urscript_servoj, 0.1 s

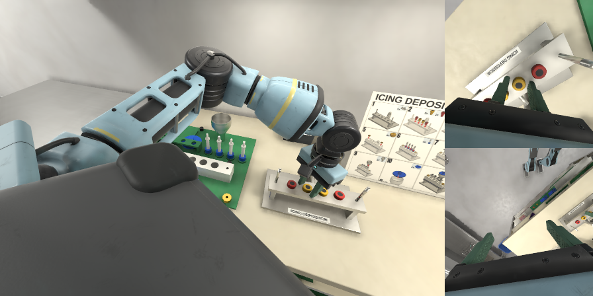R joints 4 131 41 106 -44 98 -141, 349 -314 1305, 0 0 -100, 0 100 0, 110. L joints 115 25 -111 90 98 -73 43, 512 126 965, 0 0 -100, 32 95 0, 38. Torso joints 482. Base. Head 48 43. Camera 114 62 1409, 49 55 -68, 75 -67 0
servoj([0.0708, 2.2900, 0.7232, 1.8509, -0.7647, 1.7115, -2.4544]) # right
rq_move(0) # right
servoj([2.0047, 0.4437, -1.9458, 1.5636, 1.7156, -1.2681, 0.7483]) # left
rq_move(167) # left
set_torso([0.482])
set_base([0.000, 0.000, 0.0000])
set_head([0.8423, 0.7444])

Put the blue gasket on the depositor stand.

servoj([2.0129, 0.4466, -1.9402, 1.5655, 1.7217, -1.2776, 0.7466]) # left
set_base([0.000, 0.000, 0.0003])
set_head([0.8409, 0.7447])
